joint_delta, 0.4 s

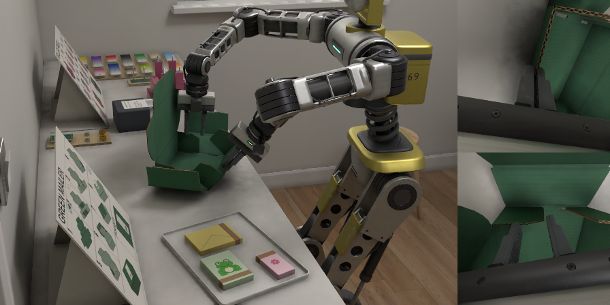R joints 90 31 -104 89 87 -74 -29, 492 -137 79, 6 0 -100, -100 6 -6, 35. L joints 87 24 -121 122 27 -70 15, 409 38 47, 60 -17 -78, 75 -21 62, 3. Torso joints 412. Base. Camera 553 1552 792, -9 -90 -42, -100 9 1

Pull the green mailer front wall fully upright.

R492496498489503503491501 L542488523448678558405497 T501 B500500500
